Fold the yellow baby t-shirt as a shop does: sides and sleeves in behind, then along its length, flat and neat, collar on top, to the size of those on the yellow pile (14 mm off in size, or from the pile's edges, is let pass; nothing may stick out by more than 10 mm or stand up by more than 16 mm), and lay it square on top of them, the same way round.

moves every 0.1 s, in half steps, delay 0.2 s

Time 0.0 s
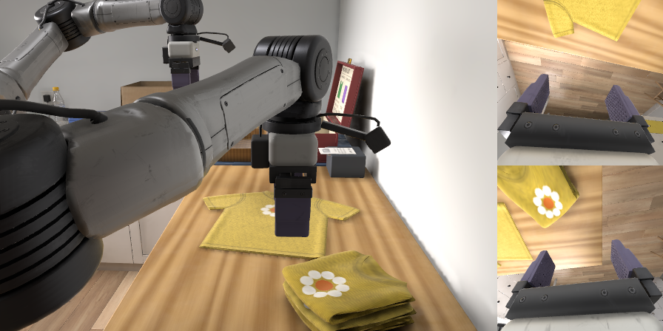C517 R513551363500600500495500400094e464521299 L464526476500600500496500400094e387487501

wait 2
L498500504
L497502509500504500500
L494502516499506498500e489508505
L491504523499508498500e483510507
L489506530499510498500e480514509
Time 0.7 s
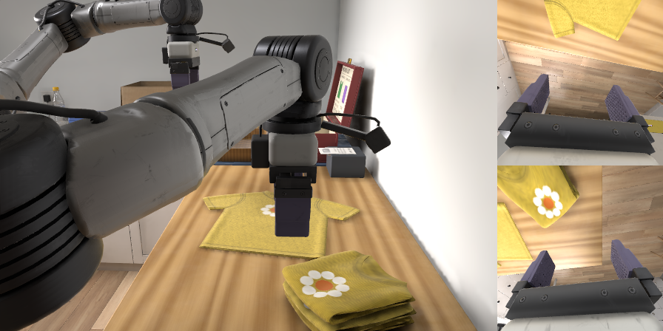C517 R513551363500600500495500400094e464521299 L463526478501600500493500400094e385488502

L486508536499512498500e477520513
L483510539499514498500e476524514
L484514540498516497500e471528515
L482520541498518497500e474534515
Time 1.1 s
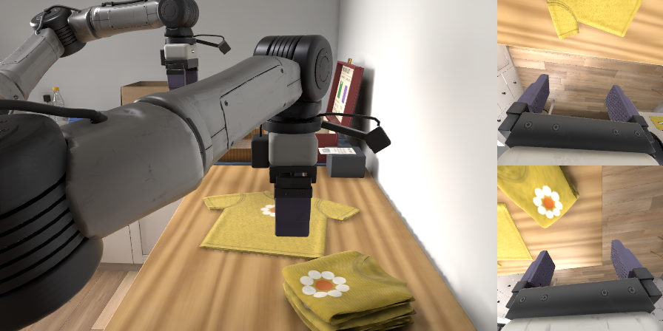C517 R513551363500600500495500400094e464521299 L461528485502600498485499401094e381492505

L483522543498522497500e474536515
L483526543499526498500
L484530540498528497500
L486536536498530497500e484548516
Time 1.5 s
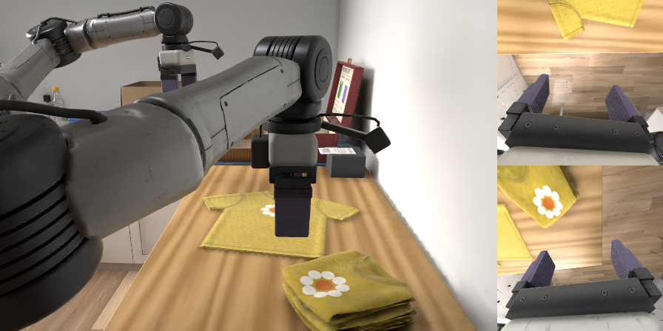C517 R513551363500600500495500400094e464521299 L457533494504600496469497405094e376499508

L490540531496534498500e489552515
L494542526497536499500e497552514
L499542523499538498500e499554513
L503542515498540497500e505552511
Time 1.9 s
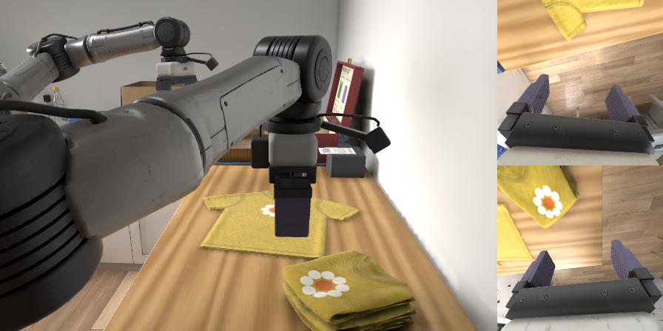C517 R513552363500600500495500400094e464521299 L455541500504600492447496415094e373510511

L508542509498542497500e508548509
L513540505499544498500e517548508
L518536502502546499500e523542506
L522532497503546498500e525538505
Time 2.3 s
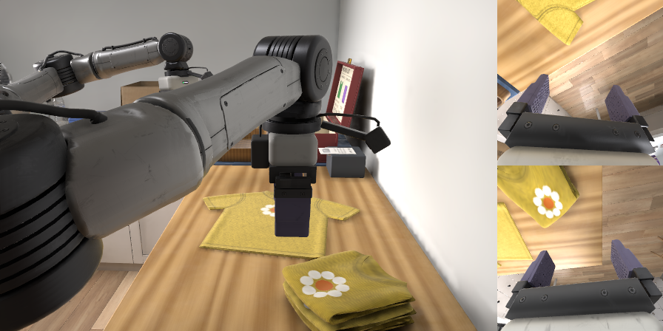C517 R513552363500600500495500400094e464521299 L456549503504599489424496435094e375520513

L524530493503546498500e527532504
L526524489503546498500e530526501
L526520489503544498500e533520502
L526516489504542499500e532518497
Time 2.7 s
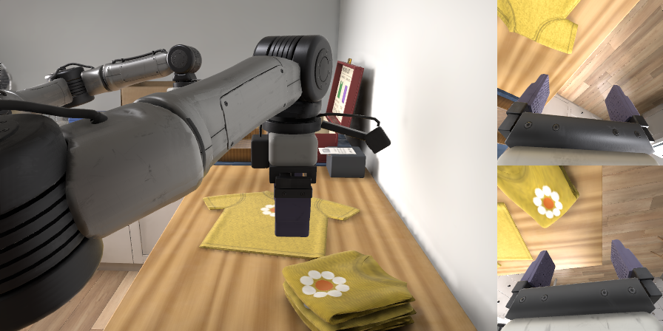C517 R513551363500600500495500400094e464521299 L461555501502600490407498464094e381527513

L525510487506540498500
L525506487506536498500
L524504489506534498500
L520502491507530500500e525504497
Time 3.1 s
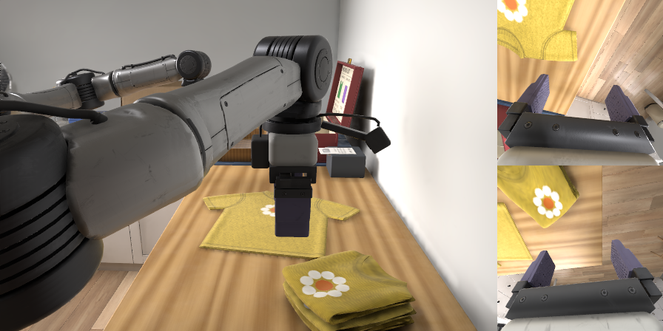C517 R513551363500600500495500400094e464521299 L467558499501600494400500493094e388530513

L519500492507526500500
L517498493504522499500
L513500494504518499500
L508498497503514501500
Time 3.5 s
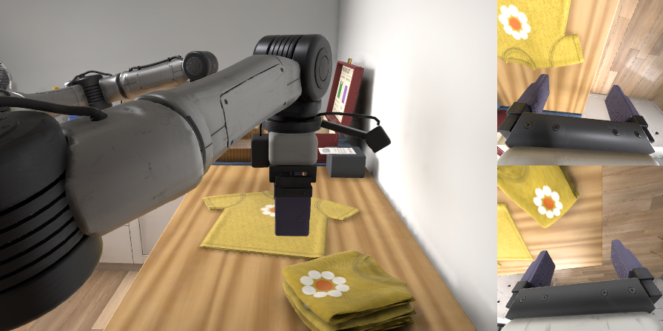C517 R513552363500600500495500400094e464521299 L471558497500600498401500513094e393531512

L506498498503510501500
L504498499
hold
L500500500500500500500
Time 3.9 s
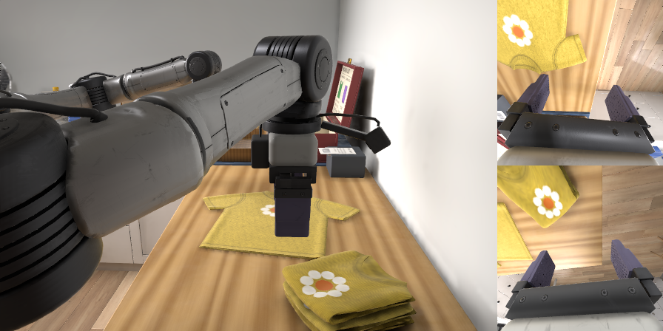C517 R513551363500600500495500400094e464521299 L472558497500600500402500520094e395532512

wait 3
R499500503503500501500
R497502509506502501500
R495504521509506503500
R492504530515508504500e499500503
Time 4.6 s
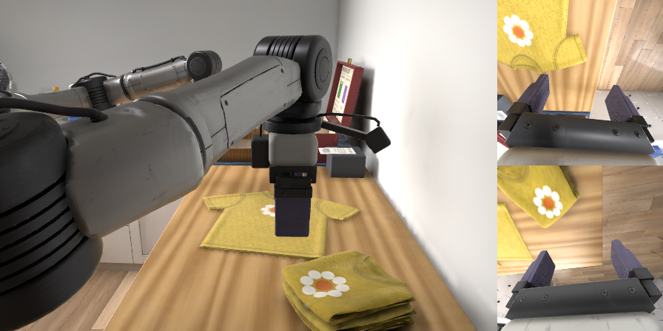C517 R513551363500600501495501400094e464521299 L472558497500600500402500520094e395532512

R488502540521512505500e499498498
R484500547525514507500e500502500
R480500560530518511500e501508504
R476498567535520515500e502510506
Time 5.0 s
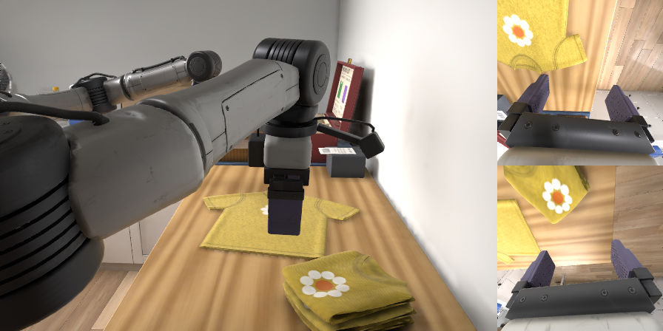C517 R511552370497599513488513402094e464522300 L472558497500600500402500520094e395532512

R473492574538524520500e499508503
R471484578541528525500e501508504
R470476584545534530500e502510506
R467470586546538539500e502514506
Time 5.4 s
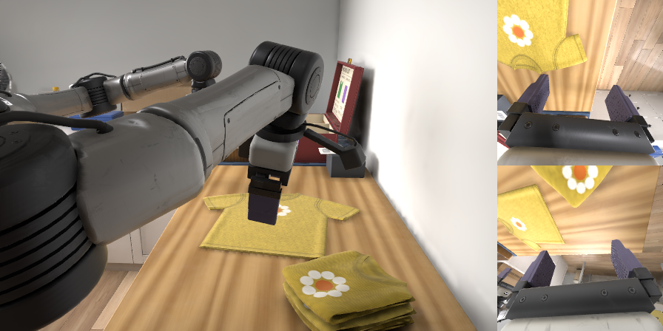C517 R506551384490592538470534411094e464523301 L472558497500600500402500520094e395532512

R467458586548540545500e502512506
R470450584549542554500e501512502
R475442580549544564500e501516504 Le498496501
R480432574549546571500e502514506
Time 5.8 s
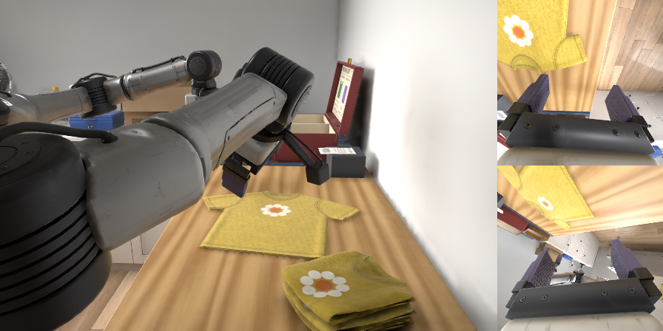C517 R499544402482569570437546438094e464526302 L472558497500600500402500520094e395532512

R490430567547546579500e501518509
R501424558547546589500e500516507
R513428547545544598500e501520509 Le500500500
R525434536544542603500e501522509
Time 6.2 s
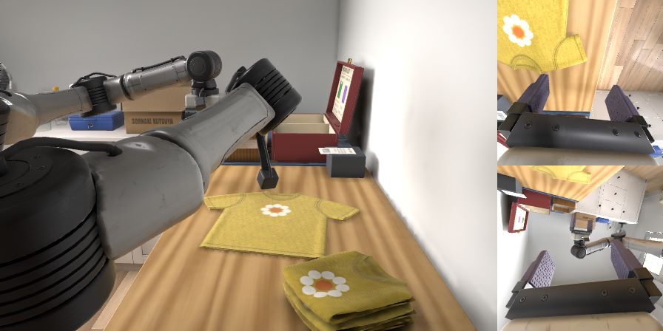C517 R496530417482531593404516476094e464528304 L472558497500600500402500520094e395532512

R537446526541542610500e501520509
R549460518540540615500e498518508 Le500502500
R554478509539538617500
R559500501537538620500
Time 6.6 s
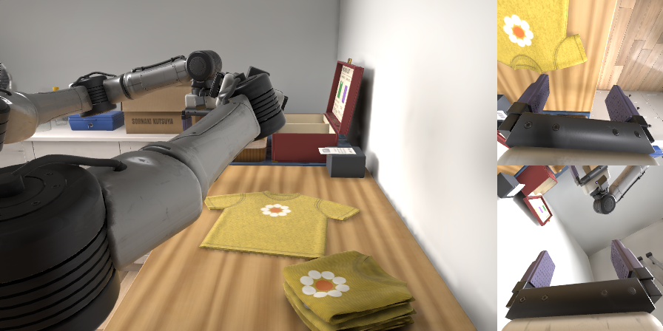C517 R502517424504494600415447500094e464532306 L472558497500600500402500520094e395532512

R560522495535538622500
R555544491534538620500
R546562486531540619500e498518508
R536580482528540619500e498514508
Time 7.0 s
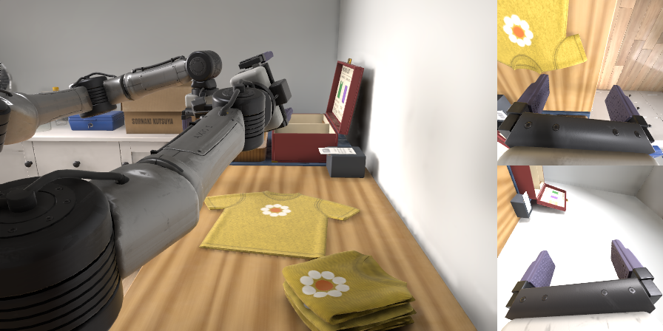C517 R514519424540488591486401493094e464536308 L472558497500600500402500520094e395532512

R525590480525542614500e498514511
R514600478519546608500e497512514
R496604476511548604500e497506514
R485602471505548599500e497502514
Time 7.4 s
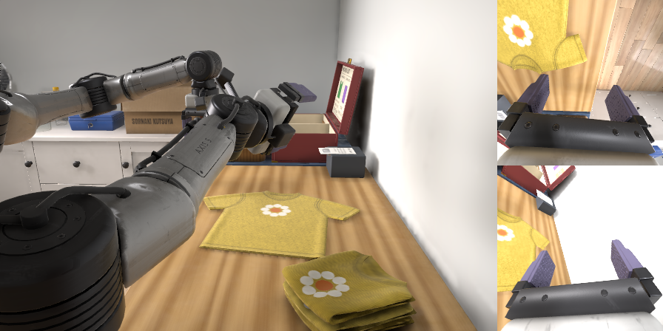C517 R521536420564517575558426467094e464539310 L472558497500600500402500520094e395532512

R486590461499550590500e499496520
R499568450490552577500e498484518
R511544439485552566500e500468522 L500500500
R515526434482552558500e499466523
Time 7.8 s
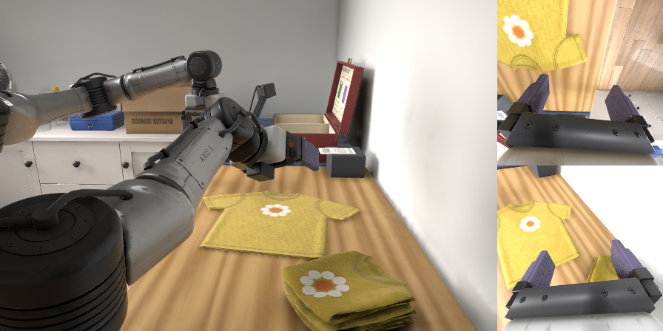C517 R519556413561560552576476439094e463538314 L472558497500600500402500520094e395532512

R506512435481548554500e498464521
R496504442482542549500e498466521 Le500500500
R488498447485538545500e496468519 Le499500498
R483494454485534542500e496470519
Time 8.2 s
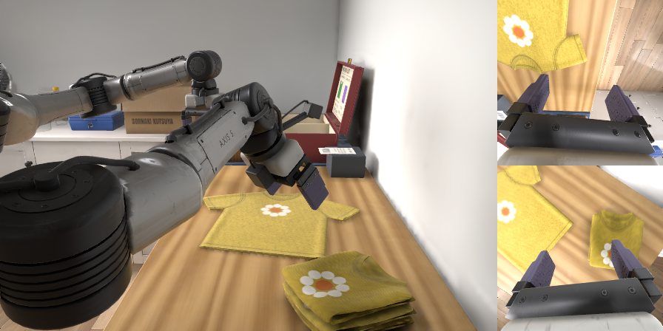C517 R520561400543587524555496417094e463531318 L472558497500600500402500520094e395532512

R480488460487530538500e496476519
R480486468488524532500e495480513
R480484475490520528500e495484513
R481484479493516525500e497480509
